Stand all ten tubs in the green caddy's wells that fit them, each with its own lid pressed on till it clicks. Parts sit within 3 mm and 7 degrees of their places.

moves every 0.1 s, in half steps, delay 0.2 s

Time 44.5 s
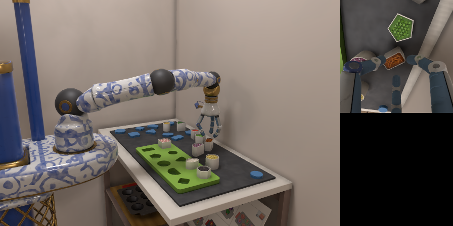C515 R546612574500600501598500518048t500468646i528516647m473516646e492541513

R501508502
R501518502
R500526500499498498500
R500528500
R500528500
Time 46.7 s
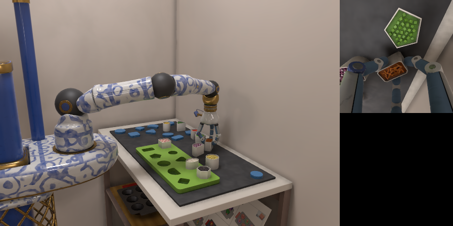C515 R545622574501600500598499519036t500473647i522513647m478513647e492545514

R472444494500510500500i495497498
R449428491500516500500
R420434483500524500500i494497498
R398454479501530502500t500506498i493496497m507495497
R384476476501536502500t500507498m508494497
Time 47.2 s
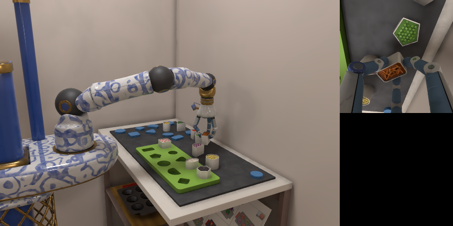C515 R535609572501600500600499507033t500474646i520511646m479513646e489533505

R380492476501538502500t500507497i492495496
R380498476499538503500i492495497
R379500474499538503500
R377500474499538503500m509494496e458448472
R380500476502536504500
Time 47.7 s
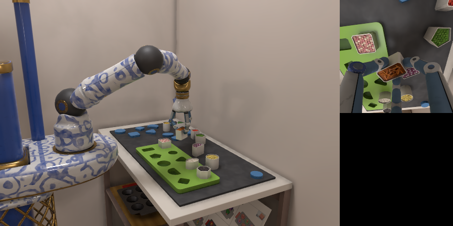C515 R507606566502600500597498477032t500474646i519511646m479512646e479515493

R390502478502534504500
R406500480499528503500
R432500487499520503500
R458500491499514503500
R481500497
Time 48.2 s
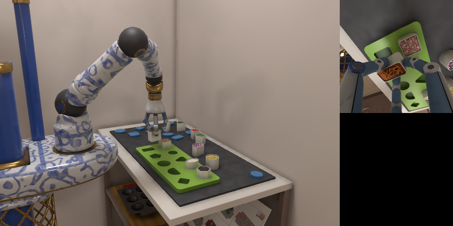C515 R478606560502600499586498449032t500474646i519511646m479512646e468503490

R493500499501502502500t500505499i496498499m505495498
hold
hold
R503512501499500503500t500507498i494496498m507494497
R503526503t500507497i493496497m508494496
